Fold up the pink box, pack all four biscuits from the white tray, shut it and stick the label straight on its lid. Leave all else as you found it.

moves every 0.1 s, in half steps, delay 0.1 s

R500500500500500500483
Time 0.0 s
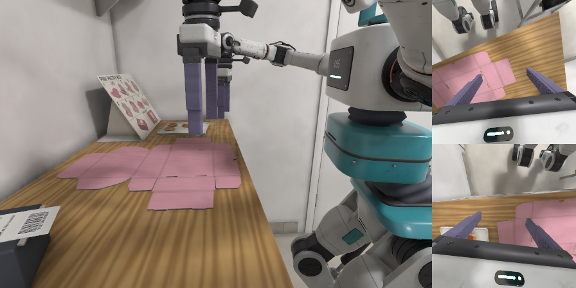C517 R509549492500600500483500402128e571492533 L498531370500600500483500401128e539475308

R497496485
R495488462500500503460
R491478440502500507460
R489472423502500510460
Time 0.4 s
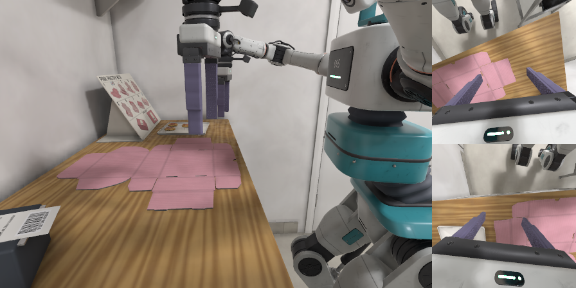C517 R507546485497600501483500402086e568491530 L498531370500600500483500401128e539475308

R487468407501500511463
R484464395501498511460
R484464395501498511470e457466440
R486466399501500511472e462466439
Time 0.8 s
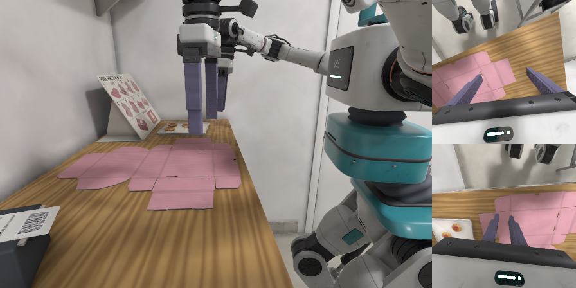C517 R504539463489599502483500401019e558484519 L498531370500600500483500401128e539475308

R488470412501500508500e467472440
R488474427501500508500
R493484452
R498494480
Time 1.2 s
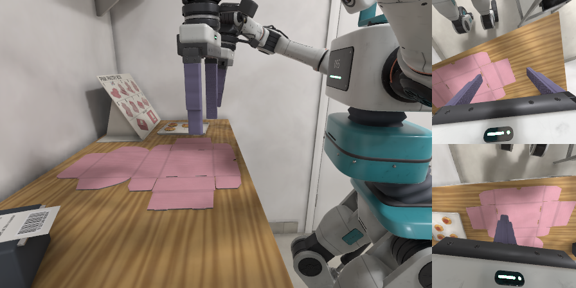C517 R502533447483599504483501401000e552479507 L498531370500600500483500401128e539475308

hold
R499500502
hold
B500500498
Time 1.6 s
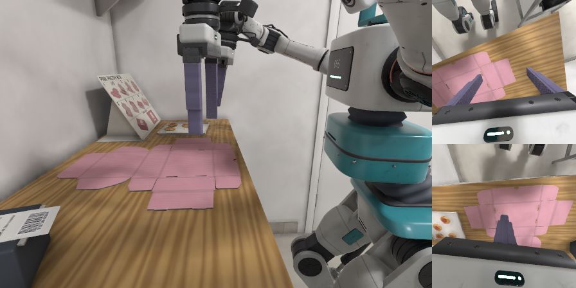C517 R502533446483599503483500401000e552479507 L498531370500600500483500401128e539475308

B500500491
B500500482
B500500473
B500500465
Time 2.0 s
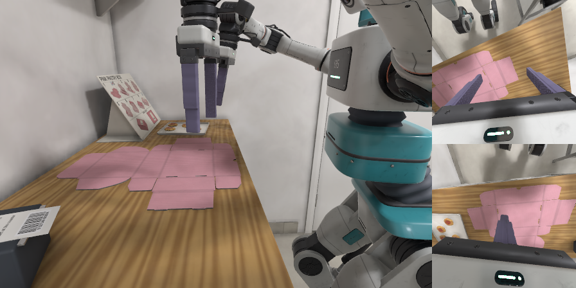C517 R504533452483599504478500402000e557479510 L496531376500600500478500402128e534475312

L500500503 B500500458
R500500503 B500500450
B500500443
R502500501 B500500437
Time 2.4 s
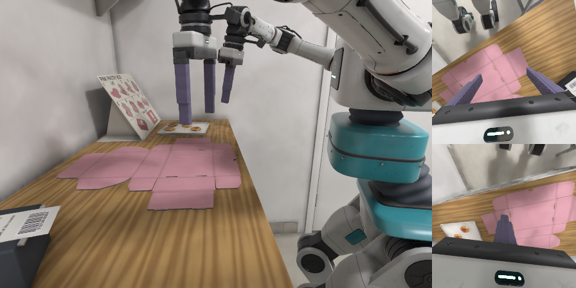C517 R512533469484599506464500407000e573479519 L492531395500600500464500407128e520475326

B500500433
L499500502 B500500428
B500500424
B500500422
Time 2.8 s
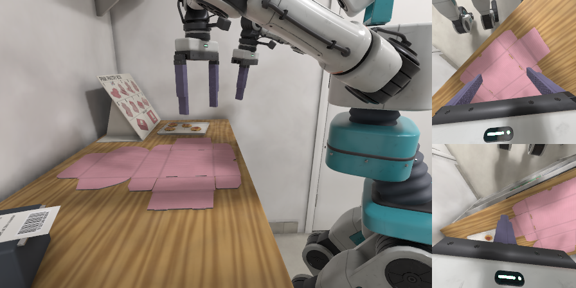C517 R528533491486599510444500417000e599479526 L492531423500600500444500417128e504475350

R502500501 B500500421
B500500420
B500500420
B500500421
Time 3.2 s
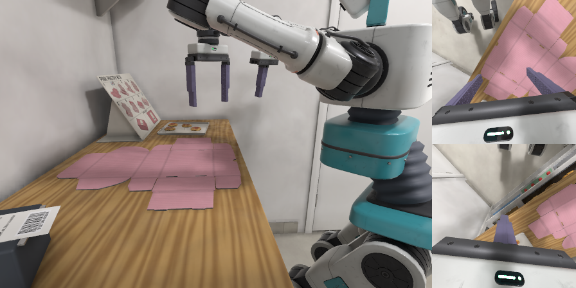C517 R547533508488599512427500431000e621479527 L498531449500600500428500431128e495475371

B500500424
B500500427
B500500432
B500500437
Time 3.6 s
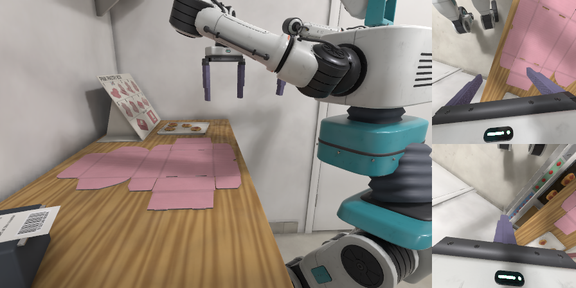C517 R575533523492599515412500452000e654479521 L512531479500600500412500452128e489475408

R498500499 B500500443
B500500449
L498500499 B500500456
B500500464
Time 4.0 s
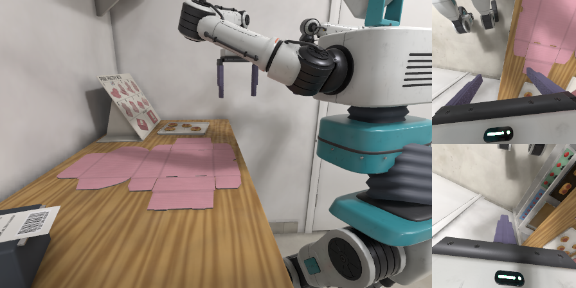C517 R594533528494599516406500467000e672479514 L525531494500600500406500466128e491475428

B500500472
R497500500 L498500499 B500500481
B500500489
L498500499 B503500497
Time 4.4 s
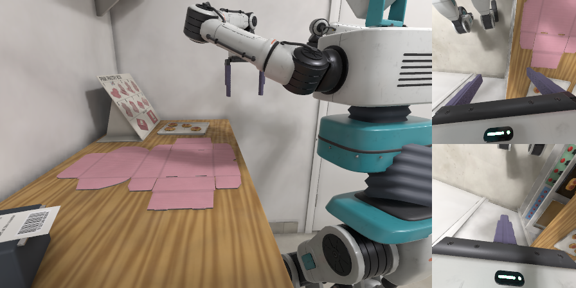C517 R601533529495599516404500473000e678479510 L530531500500600500404500473128e492475436

B512500500
B526500501
B540500500
B551500500
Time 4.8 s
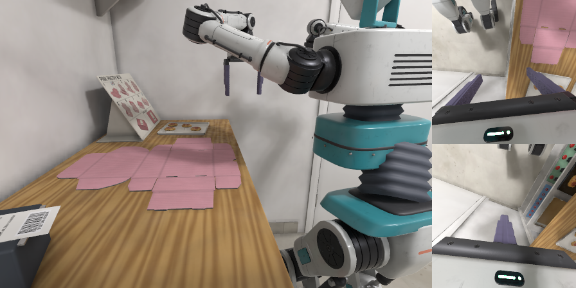C517 R598533539495598517404500473000e675479520 L527531509500600500404500472128e489475446

B557500500
B559500500
B557500500
B551500500
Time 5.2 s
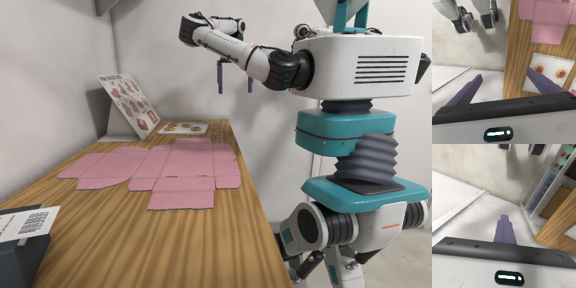C517 R591533564496599516404500473000e668479545 L520531535500600500404500472128e482475471

B542500500
R500498497 B530500500
B515500500
B503500502
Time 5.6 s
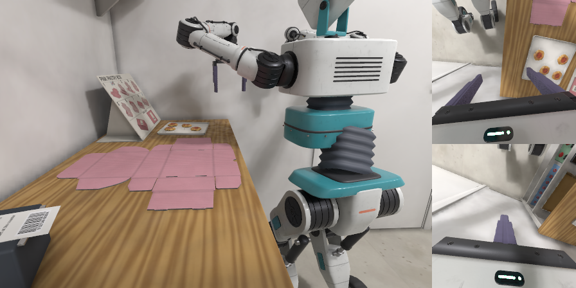C517 R587533578496599516404500473000e664479558 L516532548500600500404500472128e478475484

B499500507
B499500515
B500500523
L498500499 B500500530
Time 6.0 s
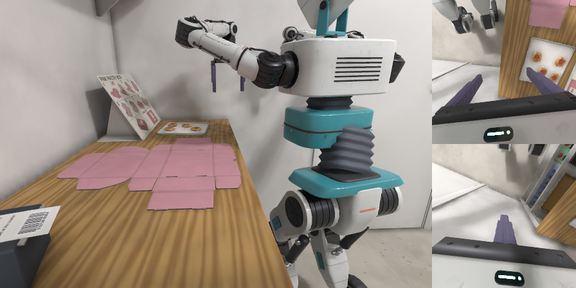C517 R583533576495599516405500470000e662479559 L514531545500600500405500469128e478475481

R498500499 B501500537
L498500499 B501500544
B500500550
B500500556
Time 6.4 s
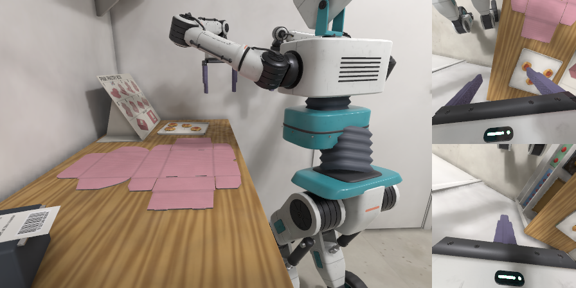C517 R566533572493599515410500456000e645479567 L502531531500600500410500456128e475475461

B500500561
R498500499 B500500566
L498500499 B500500570
B500500574
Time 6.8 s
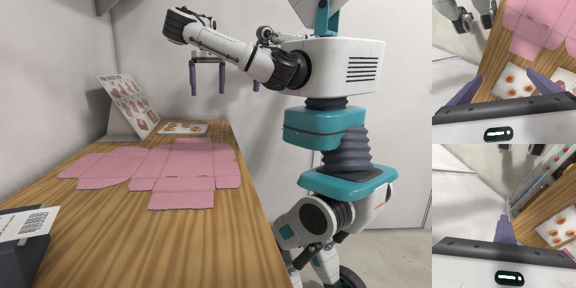C517 R544533562490599514421500439000e622479573 L489531509500600500421500439128e477475435

B500500577
B500500579
B500500581
B500500582
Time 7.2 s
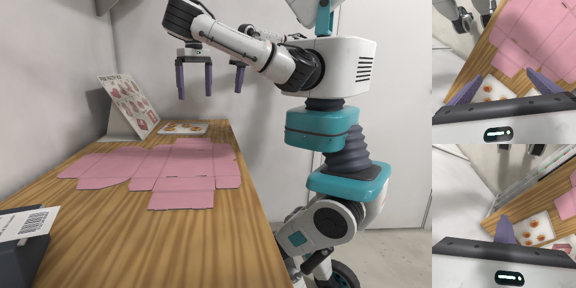C517 R520533545487599511438500422000e593479574 L480531479500600500438500422128e486475405

B500500581
B500500580
B500500579
B500500577
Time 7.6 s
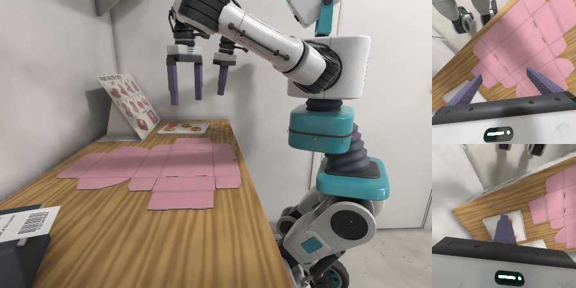C517 R503533524485599508456500410000e571479570 L478531452500600500457500410128e498475384

B500500574
R500500500499498502500 B500500571
B500500567
B500500562
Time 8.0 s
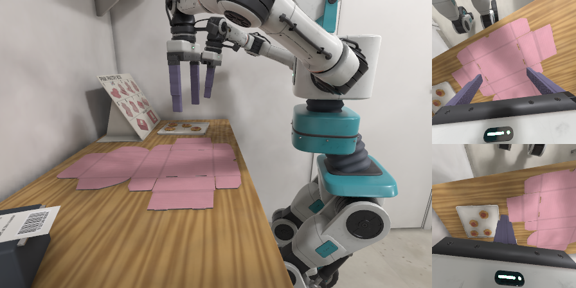C517 R489533497483599503481500402000e541480557 L483531421500600500481500402128e522475357

B500500556
B500500550
L500500503 B500500544
R500500503 B500500537
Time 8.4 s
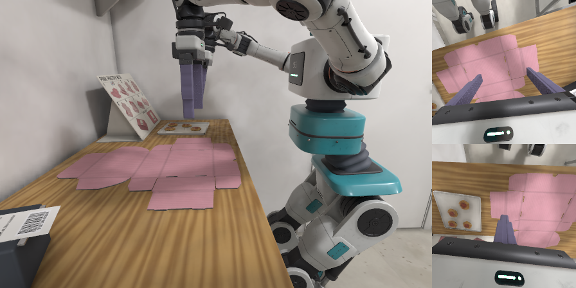C517 R485533480483599501495500400000e529480548 L489531404500600500495500400128e536475348

B500500530
B500500523
B500500516
R499500502500502500500 L499500502 B500500508
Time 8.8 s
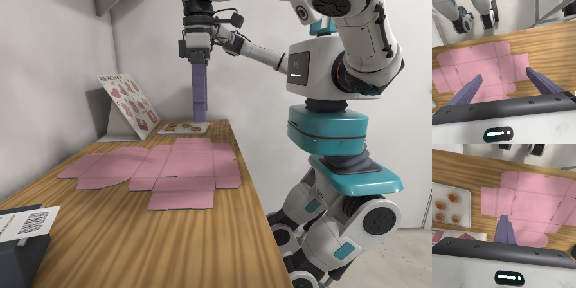C517 R483533470483599499504500400000e520480540 L495531394500600500504500400128e548475342

hold
hold
hold
hold
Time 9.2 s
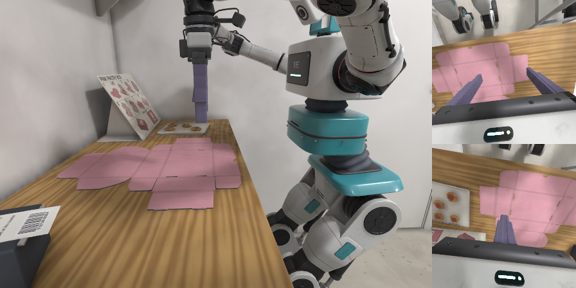C517 R483533469483599499504500400000e519480540 L495531394500600500504500400128e548475342

R482508506505500504500 L478510492495502506482
R461518515512498508500 L455520482488502511460
R446528520515498510500 L435530474484502516460
R437532522518498513500 L424534469479504522460
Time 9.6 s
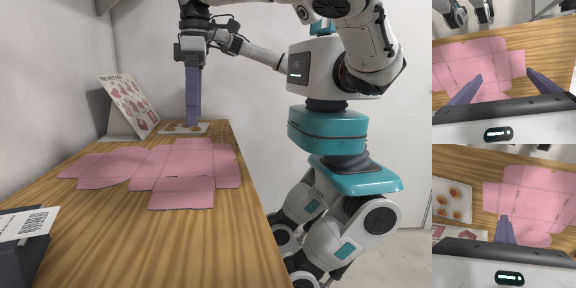C517 R475537472478597506504507400000e518480537 L486535390493599493503493400128e545476344

R426534526521496515500 L410540463477504525500e476502522
R417540530525496516500 L399544459474504528460
R414550530527496518500 L397552457473504529460
R420558524524496518500 L403562463474504528460
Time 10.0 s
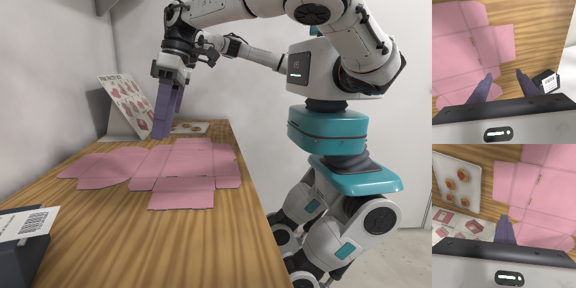C517 R458546479467592523505526404000e515484529 L465545382474593474503474403048e538478349

R445572516515498513500 L433574477480504520460
R469584505508498509500 L462584492490502512472e476532513
R487580500 L484580500e482528509
R497568495 L495570503e488526505
